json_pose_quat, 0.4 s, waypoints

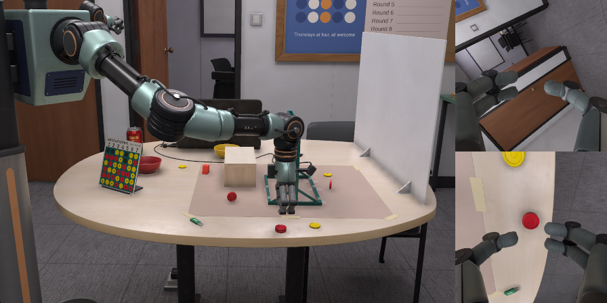R 396 -635 62, 0 0 -100, -65 -76 0, 32, tips 0 -25 130, 12 24 130, -12 24 131. L 603 461 488, 76 50 -42, -57 19 -80, 32, tips 0 25 130, 12 -24 131, -12 -24 131. Base. Camera -554 -1341 570, 69 67 -28, 70 -72 0
{"right": {"position": [0.396, -0.635, 0.062], "rotation": [0.002, 0.939, -0.345, -0.002], "gripper": 0.032, "thumb": [0.000, -0.025, 0.130], "index": [0.012, 0.024, 0.130], "middle": [-0.012, 0.024, 0.131]}, "left": {"position": [0.603, 0.461, 0.488], "rotation": [0.524, -0.623, 0.566, -0.131], "gripper": 0.032, "thumb": [0.000, 0.025, 0.130], "index": [0.012, -0.024, 0.131], "middle": [-0.012, -0.024, 0.131]}, "base": [0.000, 0.000, 0.000]}

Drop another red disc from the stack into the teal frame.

{"right": {"position": [0.396, -0.636, 0.007]}, "left": {"thumb": [0.000, 0.026, 0.129], "index": [0.012, -0.023, 0.131]}}
